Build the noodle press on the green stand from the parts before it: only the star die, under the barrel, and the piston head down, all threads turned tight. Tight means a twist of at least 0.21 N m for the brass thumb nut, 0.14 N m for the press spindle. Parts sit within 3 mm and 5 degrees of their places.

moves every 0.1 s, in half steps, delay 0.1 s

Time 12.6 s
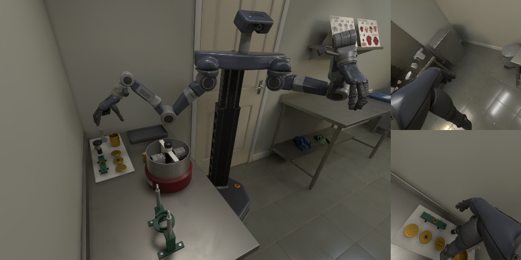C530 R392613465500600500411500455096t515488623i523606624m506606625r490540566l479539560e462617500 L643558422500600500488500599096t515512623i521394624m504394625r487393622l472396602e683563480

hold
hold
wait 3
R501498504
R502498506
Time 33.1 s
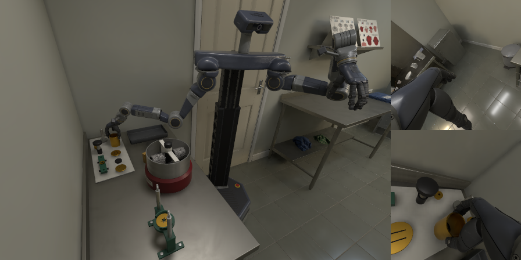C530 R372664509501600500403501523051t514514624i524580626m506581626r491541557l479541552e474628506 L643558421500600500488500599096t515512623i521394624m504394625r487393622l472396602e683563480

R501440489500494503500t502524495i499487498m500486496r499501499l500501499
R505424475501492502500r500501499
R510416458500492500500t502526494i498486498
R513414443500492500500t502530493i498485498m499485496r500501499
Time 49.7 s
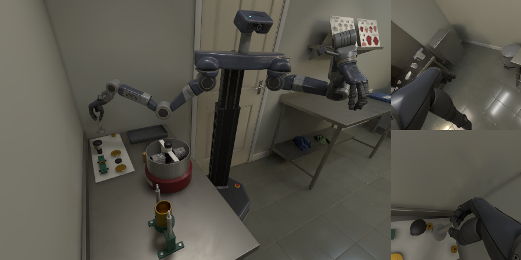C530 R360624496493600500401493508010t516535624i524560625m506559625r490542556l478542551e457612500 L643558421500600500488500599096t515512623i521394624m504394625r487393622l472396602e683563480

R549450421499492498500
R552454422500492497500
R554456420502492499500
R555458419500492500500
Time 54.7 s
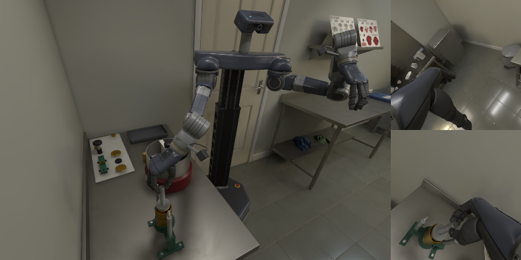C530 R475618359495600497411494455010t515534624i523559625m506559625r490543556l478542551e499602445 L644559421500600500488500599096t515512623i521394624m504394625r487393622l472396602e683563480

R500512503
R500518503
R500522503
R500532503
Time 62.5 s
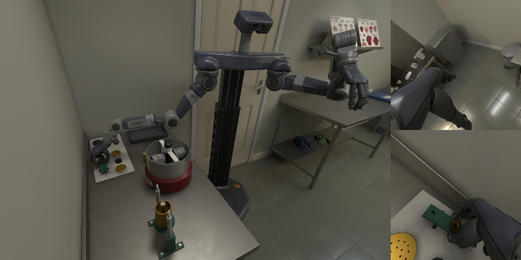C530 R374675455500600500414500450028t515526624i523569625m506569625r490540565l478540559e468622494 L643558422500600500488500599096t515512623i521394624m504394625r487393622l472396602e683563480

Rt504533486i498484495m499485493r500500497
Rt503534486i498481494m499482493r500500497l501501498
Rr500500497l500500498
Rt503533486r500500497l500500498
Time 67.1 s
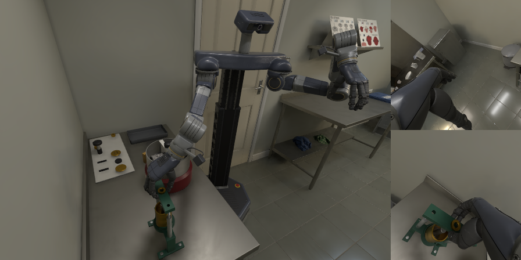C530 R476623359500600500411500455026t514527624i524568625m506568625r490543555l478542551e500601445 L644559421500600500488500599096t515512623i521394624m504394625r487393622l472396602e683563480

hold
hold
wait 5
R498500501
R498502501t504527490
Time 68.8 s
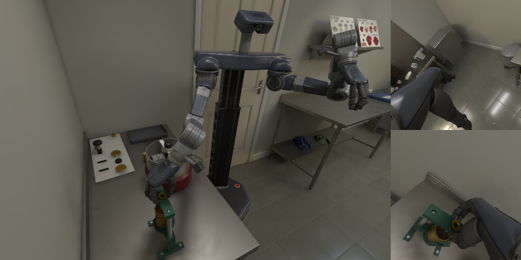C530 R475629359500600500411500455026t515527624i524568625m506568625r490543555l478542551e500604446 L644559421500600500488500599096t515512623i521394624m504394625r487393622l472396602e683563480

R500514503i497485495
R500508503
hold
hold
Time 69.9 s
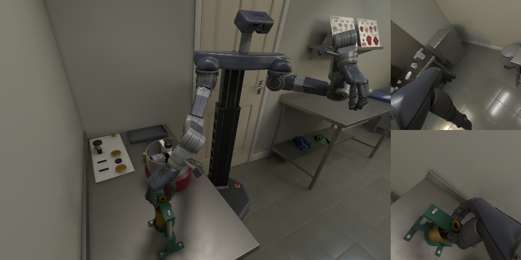C530 R475632359500600500411500455030t515524624i523570625m506570625r490543555l478542551e500605447 L644559421500600500488500599096t515512623i521394624m504394625r487393622l472396602e683563480

R500486503t500492500i500507500m500506500r500499502l500499501
R500472503t500493500i501504500r500496503l501498505
R500460503t500496500r500499505l500499504
R500454503r500499504l501498504
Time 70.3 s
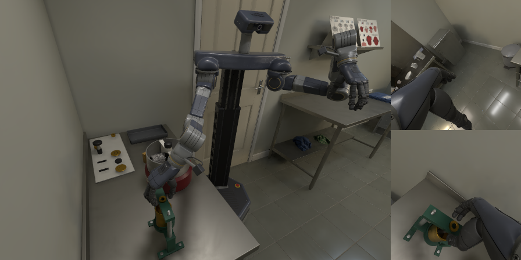C530 R475628359500600500411500455043t515518624i523575625m506576625r490541558l478540553e500603446 L644559421500600500488500599096t515512623i521394624m504394625r487393622l472396602e683563480

R500450503m501500500r500500506l501499504
R500458503l501499504
R501470502r500500504
R500484503
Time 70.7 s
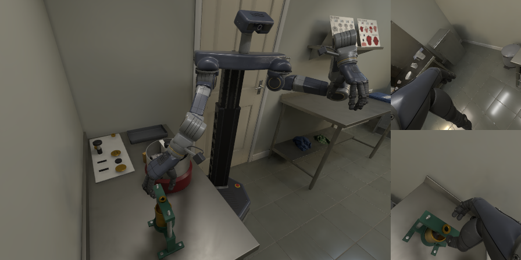C530 R475619359500600500411500455043t515517624i524575625m506576625r490540564l479539558e500599444 L644559422500600500488500599096t515512623i521394624m504394625r487393622l472396602e683563480

R500492503l500500501
hold
R500498503
hold
B496499500
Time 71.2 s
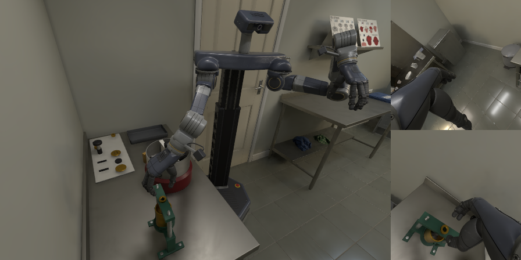C530 R475617359500600500411500455043t515517624i524575625m507576625r490540566l479539560e500599443 L644559421500600500488500599096t515512623i521394624m504394625r487393622l472396602e683563480

B484495500
B471490500
B465487500
B470489500
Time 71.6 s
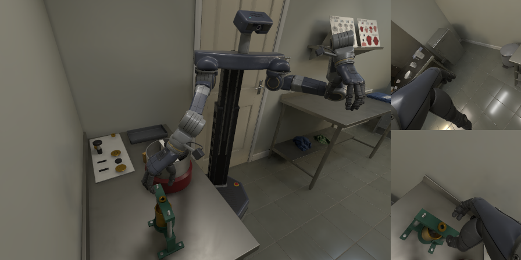C530 R473618366500600501411500455043t515517624i524575625m507576625r490540566l479539560e494599454 L641559428499600501488499599096t515512623i521394624m504394625r487393622l472396602e679563490

B484494500
hold
hold
hold
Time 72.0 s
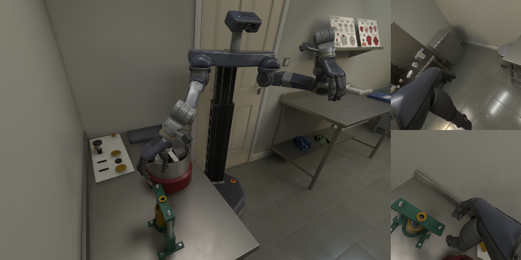C530 R467616375500600499411500455043t515517624i524575625m507576625r490540566l479539560e492598457 L635557438500600499488501599096t515512623i521394624m504394625r487393622l472396602e676563494

hold
hold
hold
hold
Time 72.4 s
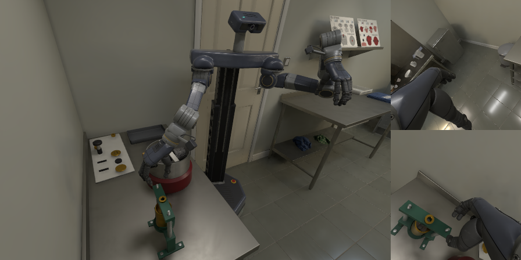C530 R469617372500600500411500455043t515517624i524575625m507576625r490540566l479539560e493599457 L637559435500600500488500599096t515512623i521394624m504394625r487393622l472396602e677563494

hold
R503502495
R501498502t500502500i500498500m500498500
R498490507t501505500
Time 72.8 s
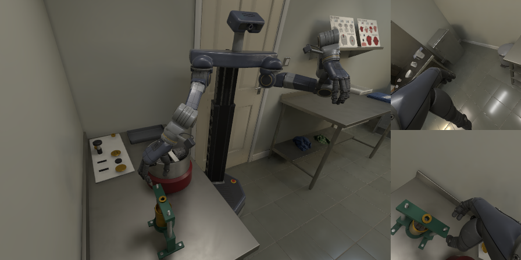C530 R469618372500600500411500455043t515517624i524575625m507576625r490540566l479539560e493598457 L637559435500600500488500599096t515512623i521394624m504394625r487393622l472396602e677563494

R493480511500502500500t500501500
R484470518498504501500t500501500
R473468530498506501500 L500498503
R457472545500506500500
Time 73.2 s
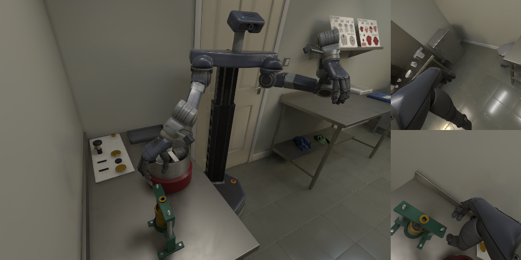C530 R467614374499600500410499456039t515520624i524574625m507574625r490540566l479539560e492598457 L637558435500600500488500599096t515512623i521394624m504394625r487393622l472396602e677563494

R441474558501506502500
R430482570500506503500
R425490576498506501500
R424494577500506500500
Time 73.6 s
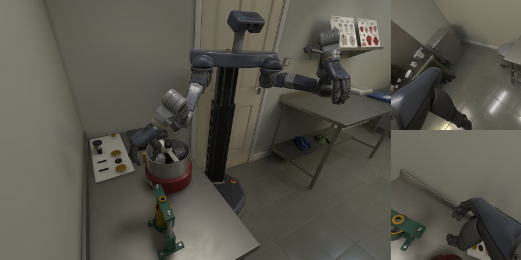C530 R453608388498600499408498461039t515520624i524573625m507574625r490540566l479539560e483605464 L637558435500600500488500599096t515512623i521394624m504394625r487393622l472396602e677563494

R425498576501506502500
R427502575501506502500
R425504576500506503500
R425508576500506503500
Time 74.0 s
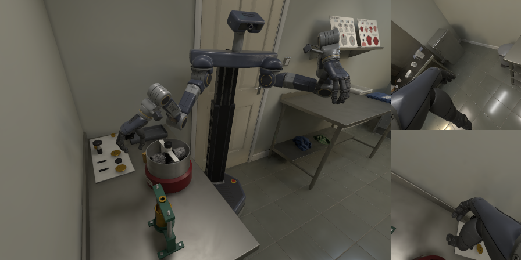C530 R437608405497600499406497465039t515520624i524573625m507574625r490540566l479539560e476611472 L637558435500600500488500599096t515512623i521394624m504394625r487393622l472396602e677563494

R425510576501506502500e470520542
R425510576501506502500e470518542
R425510576498506501500
R427514575498506501500
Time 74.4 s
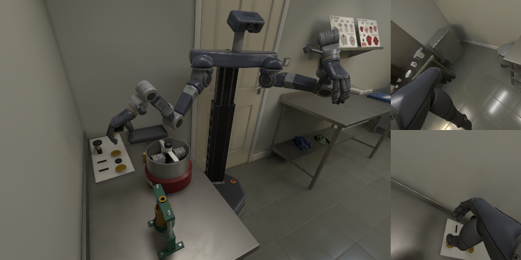C530 R420611422496600499405496469039t515520624i524573625m507574625r490540566l479539560e470616482 L637558435500600500488500599096t515512623i521394624m504394625r487393622l472396602e677563494

R427514575500506503500
R427516575500506503500
R427516575500506503500
R428518574
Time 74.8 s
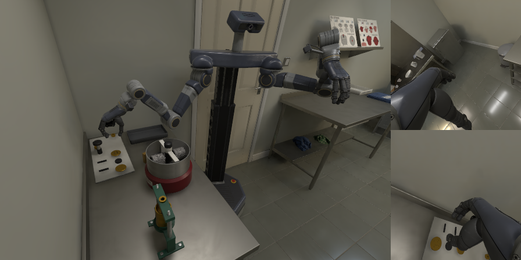C530 R404614438494600499404494474039t515520624i524573625m507574625r490540566l479539560e467619490 L637558435500600500488500599096t515512623i521394624m504394625r487393622l472396602e677563494

R427520575498506501500
R427522575498506501500
R430522575501506502500
R430524575500506503500e482500535
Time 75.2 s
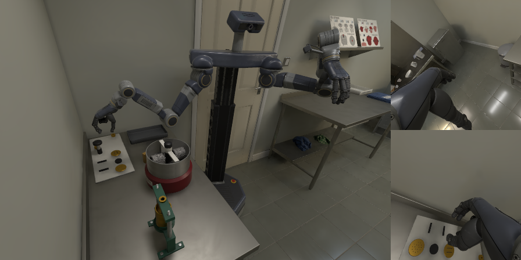C530 R387619454494600499403494477039t515520624i524573625m507574625r490540566l479539560e463620497 L637558435500600500488500599096t515512623i521394624m504394625r487393622l472396602e677563494

R428526574500506503500
R430528572500506503500
R430528572500506503500
R430530572500506503500
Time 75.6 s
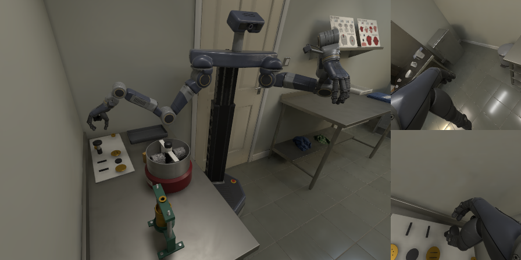C530 R372625470493600499402493482039t515520624i524573625m507574625r490540566l479539560e459618504 L637558435500600500488500599096t515512623i521394624m504394625r487393622l472396602e677563494

R431534571500506503500
R433538570500506503500
R435542569498506504500
R441548561498506504500
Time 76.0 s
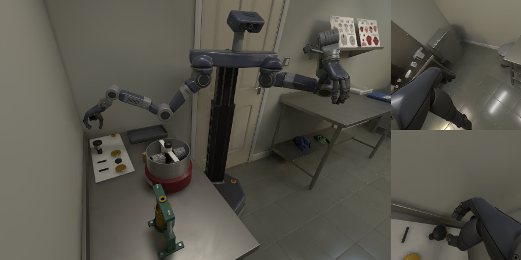C530 R356634486491600500401492486039t515520624i524573625m507574625r490540566l479539560e455615509 L637558435500600500488500599096t515512623i521394624m504394625r487393622l472396602e677563494

R450556553500506503500
R468560536500506503500
R484564518500506503500
R495572507500506503500
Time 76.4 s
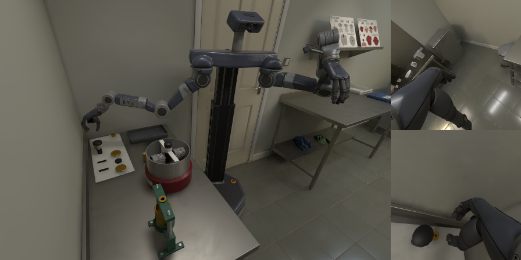C530 R347647496490600499401490491039t515520624i524573625m507574625r490540566l479539560e453614512 L636558435500600500488500599096t515512623i521394624m504394625r487393622l472396602e677563494

R501580502500506503500
R503576500500506503500
R503562500500506503500
R501546502
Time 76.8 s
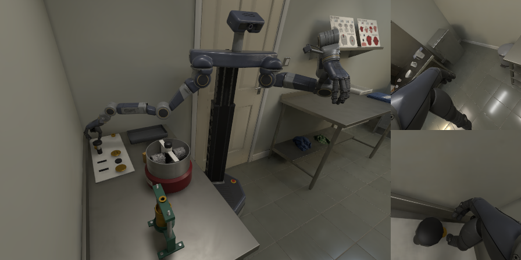C530 R346663496489599500401489495039t515520624i524573625m507574625r490540566l479539560e455616512 L637558435500600500488500599096t515512623i521394624m504394625r487393622l472396602e677563494

R501530502498504501500
R503512503
hold
hold
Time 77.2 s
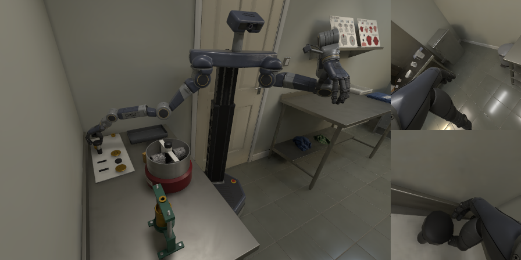C530 R346670496488599499401488497039t515520624i524573625m507574625r490540566l479539560e455616512 L636558435500600500488500599096t515512623i521394624m504394625r487393622l472396602e677563494

hold
R500504503
R500510503500500497500
R501516504
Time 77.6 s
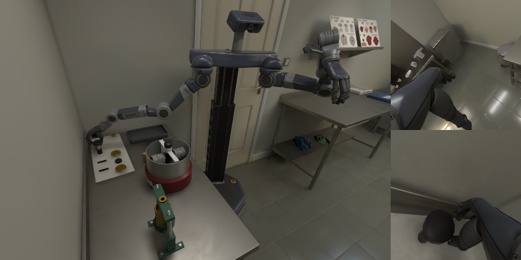C530 R346671496489599500401489497039t515520624i524573625m507574625r490540566l479539560e454615512 L637558435500600500488500599096t515512623i521394624m504394625r487393622l472396602e677563494

R501518504500500497500
R501518502
R501512502t500504500i500496500m500496500
R501510502t500510500i500495500m500490500
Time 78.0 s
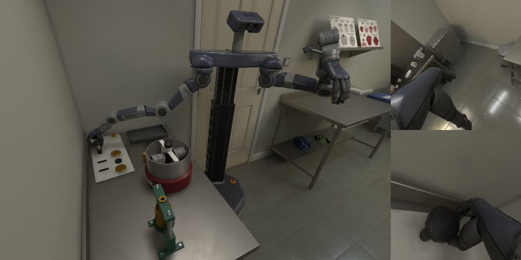C530 R346675496490600500400490497037t515521624i524573625m507573625r490540566l479539560e453614512 L636558435500600500488500599096t515512623i521394624m504394625r487393622l472396602e677563494

R501506502t500504500i500495500m500495500
Rt500504500i500495500m500495500
R503500503t500498500i500495500m500499500
Rt501507498i500497499m500496498
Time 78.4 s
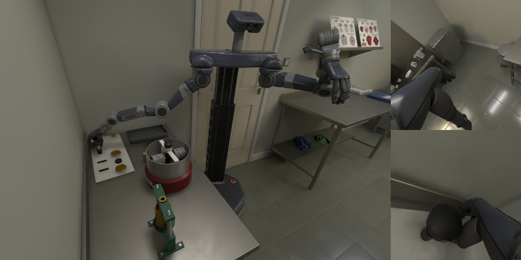C530 R346676496490600500401490497026t515526624i524567626m507567625r490540566l479539560e453614512 L637558435500600500488500599096t515512623i521394624m504394625r487393622l472396602e677563494

Rt502520494i499493497m499491496r500500497l500501498
R501498502t503530489i498489496m499487494l501500497
Rt503530489i498487496m499486495r500500497l501501497
Rt503529488i498486495m500485494r500500497l501501497
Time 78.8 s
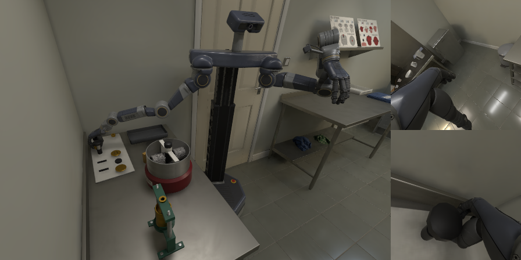C530 R346676496490600500400490497021t516529623i524566625m506565624r490540563l479539557e453614512 L636558435500600500488500599096t515512623i521394624m504394625r487393622l472396602e677563494

Rt503530488i498484495m500484494r500500497
Rt502528489i498485496m500485494r500500497l500500498
Rt502526490i498486496m499486494r500500497l500500498
R501492502500498500500t501523492i498489497m499488496l500500498
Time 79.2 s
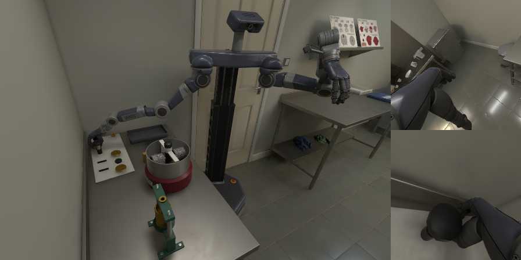C530 R346676496490600500400490497021t516529624i524566625m506565625r490540559l479540554e453614512 L637558435500600500488500599096t515512623i521394624m504394625r487393622l472396602e677563494

R501482502500492500500t501521493i498490497m500490496r500501497l500501498
R503466503500486500500t500518494i498491497l500501498
R503448503500482500500t500517495i499492498m500491497
R500430503500478500500t500516495m500492497r499501499l500501499
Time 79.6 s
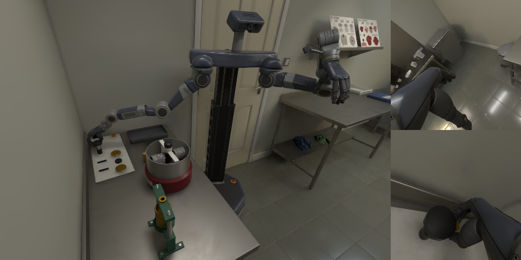C530 R346669496490600499401490488022t515529624i524566625m506565625r490541557l478541552e453615513 L636558435500600500488500599096t515512623i521394624m504394625r487393622l472396602e677563494

R500414503500478500500i499493498
R501410502498478501500t501516496r499502499
R506418498499476498500t501517495i499492498m499491497
R513428484499476498500t501519494m499490496e488490507
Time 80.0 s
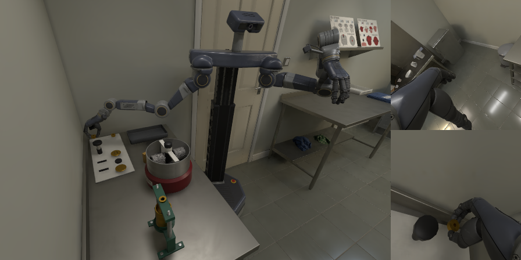C530 R347651496491600497405491471022t515528624i524566625m506565625r490543556l478542551e452613514 L637558435500600500488500599096t515512623i521394624m504394625r487393622l472396602e677563494

R524432463500476500500e497498500
R537438444500476500500
R549442430500478500500
R555448422499478498500
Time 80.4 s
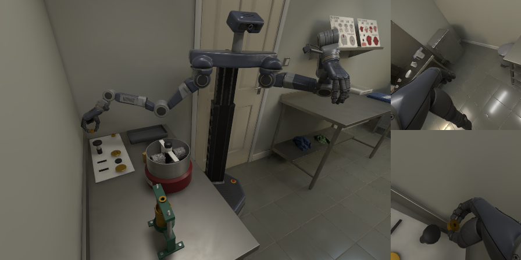C530 R352639486491600496411490456022t515529624i524566625m506565625r490543556l478542551e452613513 L636558435500600500488500599096t515512623i521394624m504394625r487393622l472396602e677563494

R557452421499476498500
R558458422500476500500
R559462421500476500500
R564462420499478498500
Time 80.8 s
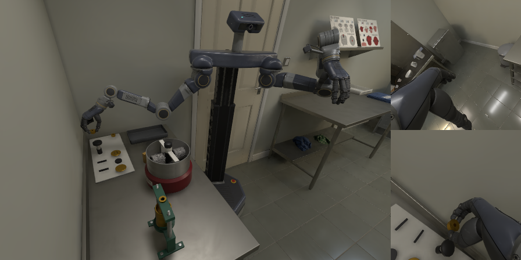C530 R366629466492600495421490439022t515529624i524566625m506565625r490543556l478542551e455615506 L637558435500600500488500599096t515512623i521394624m504394625r487393622l472396602e677563494

R567464420499478498500
R565466421500476500500
R566468423500476500500
R569468423499476498500
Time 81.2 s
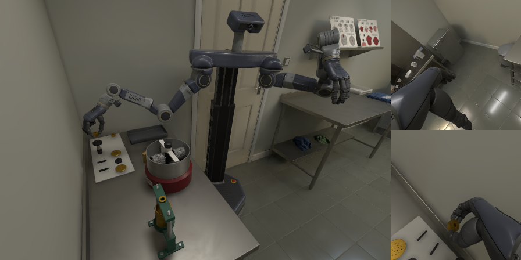C530 R380621447493600493433491426022t515529624i524566625m506565625r490543556l478542551e457615500 L637558435500600500488500599096t515512623i521394624m504394625r487393622l472396602e677563494

R572472424499476498500
R573474425500478500500
R574474427500478500500
R576476428499476498500t500518494i498491497e508492475
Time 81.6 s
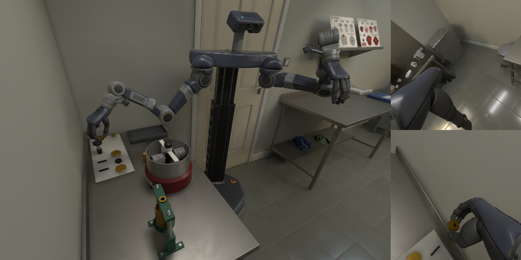C530 R396616430495600493447491415022t515529624i524566625m506565625r490543556l478542551e459614493 L637558435500600500488500599096t515512623i521394624m504394625r487393622l472396602e677563494

R576476428499476498500
R577478430500478500500
R580482430498478501500t501519494
R584484432497476500500t502521493
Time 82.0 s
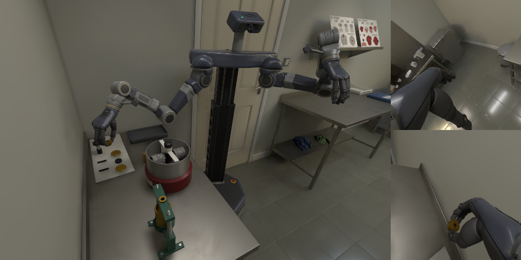C530 R413612413496600491463491407022t514528624i524565625m506565625r490543556l478542551e462612487 L637558435500600500488500599096t515512623i521394624m504394625r487393622l472396602e677563494

R584484435499476498500i498491497m500490496
R584486435500478500500
R585488436500478500500
R586492438500476500500
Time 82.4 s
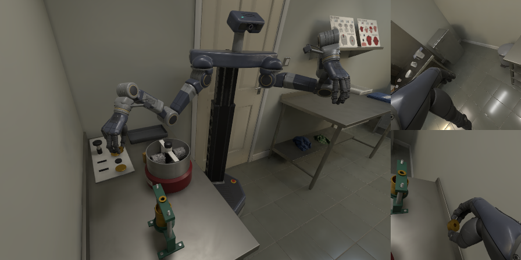C530 R432609398498600491480491402022t514529624i523566625m506565625r490543556l478542551e466609479 L637558435500600500488500599096t515512623i521394624m504394625r487393622l472396602e677563494

R587496439499476498500t502522493i499489497m500489496
R590500440499476498500
R590506442500478500500
R587512445498478501500i498490497
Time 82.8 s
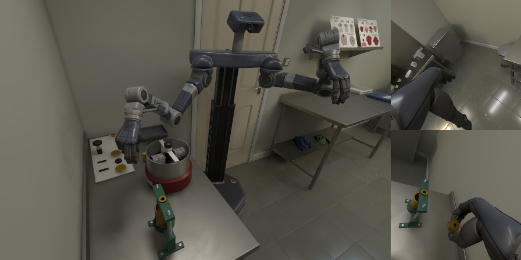C530 R451610384500600491498491400022t514529624i524565625m506565625r490543556l478542551e472607472 L637558435500600500488500599096t515512623i521394624m504394625r487393622l472396602e677563494

R583522450497476500500t501521493
R571532460499476498500t501520493i498491497m500490496
R550538472500478500500t501519494
R530536486500480500500
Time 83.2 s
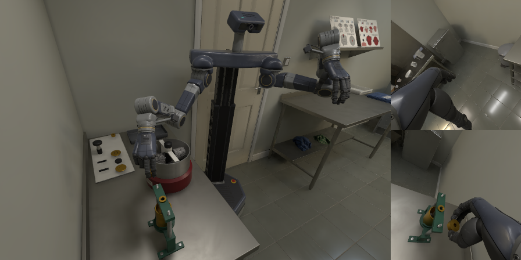C530 R467617374501600491516491402022t514529624i523566625m506565625r490543556l478542551e477606468 L637558435500600500488500599096t515512623i521394624m504394625r487393622l472396602e677563494

R513530494499484498500t502520494
R504518499497490500500
R500506503
hold
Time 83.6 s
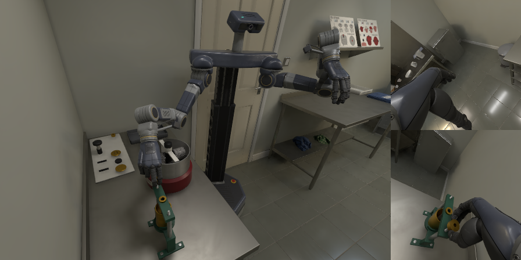C530 R468622373502600490524490403022t515528624i523566625m506565625r490543556l478542551e478607468 L637558435500600500488500599096t515512623i521394624m504394625r487393622l472396602e677563494

hold
hold
R501500504
R499504506
R499510506
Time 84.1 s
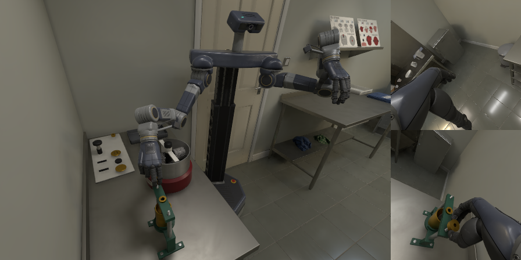C530 R468622373502599490524490403022t515528624i523566625m506565625r490543556l478542551e478608469 L637558435500600500488500599096t515512623i521394624m504394625r487393622l472396602e677563494

R501512504
R500514503
R500514503
R501512502
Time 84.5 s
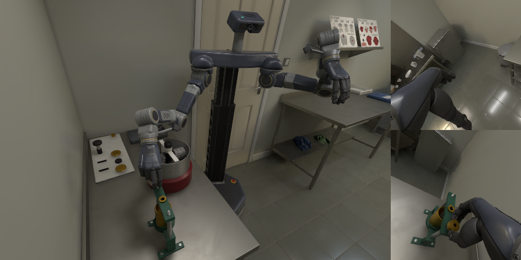C530 R468626373502600490524490403022t515528624i523566625m506565625r490543556l478542551e478610470 L637558435500600500488500599096t515512623i521394624m504394625r487393622l472396602e677563494

R501508502500502500500
R500504503500512500500
R501498504500522500500
R501500504500526500500
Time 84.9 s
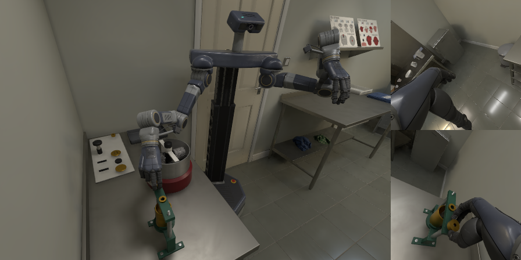C530 R468627373502600490515490402022t514529624i523566625m506566625r490543556l478542551e480611471 L637558435500600500488500599096t515512623i521394624m504394625r487393622l472396602e677563494

R501500502500528500500e505508506
R501498502500532500500
R500498503500536500500
R501500502500536500500
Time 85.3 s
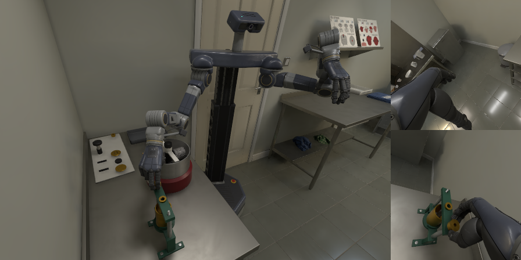C530 R468627373499600491491490401022t514529624i523566625m506566625r490543556l478542551e482614472 L637558435500600500488500599096t515512623i521394624m504394625r487393622l472396602e677563494

R501500502500536500500
R500498503500534500500
R500498503500530500500
R500498503500526500500
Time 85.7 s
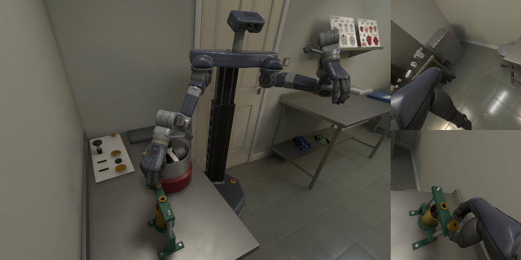C530 R468627373497600491466491406022t514529624i523566625m506566625r490543556l478542551e485615471 L637558435500600500488500599096t515512623i521394624m504394625r487393622l472396602e677563494

R500498503498524501500
R500498503498514501500
hold
R500498503500502500500
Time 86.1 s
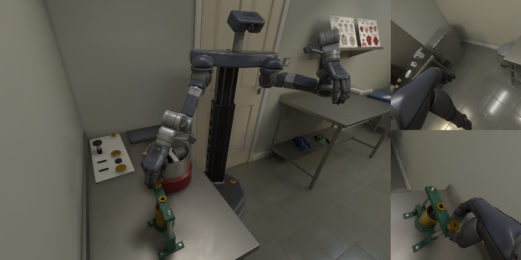C530 R469627373496600491456490411022t514529624i523566625m506566625r490543556l478542551e486615471 L637558435500600500488500599096t515512623i521394624m504394625r487393622l472396602e677563494

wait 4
R500500503
hold
hold
R496500498503500497500t501510497i500495499m500494498
R492498491507500497500t500499500i500499500m500499500
